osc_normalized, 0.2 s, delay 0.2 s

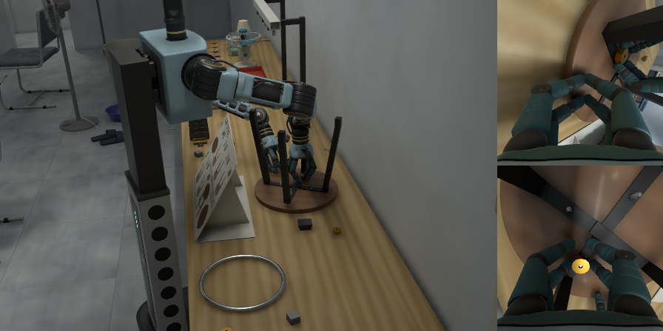R 437 -82 42, -1 -9 -100, -99 14 0, 13, tips 19 -14 131, 19 15 131, -19 20 132, -19 -19 132. L 395 31 27, 2 -67 -74, 3 -74 67, 0, tips 18 11 131, 19 0 125, -19 0 126, -19 13 131. Base. Camera -382 -1700 1025, 32 83 -46, 92 -38 -5

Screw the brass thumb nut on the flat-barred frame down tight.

[-0.036, 0.014, -0.003, 0.000, 0.001, -0.551, 1.00, 0.000, 0.130, -0.073, 0.000, -0.188, -0.127, 0.000, -0.193, -0.123, 0.000, 0.192, -0.125, 0.000, 0.000, 0.000, 0.000, 0.000, 0.000, 1.00, 0.000, 0.000, 0.000, 0.000, 0.000, 0.000, 0.000, 0.000, 0.000, 0.000, 0.000, 0.000, 0.000, 0.000, 0.000]
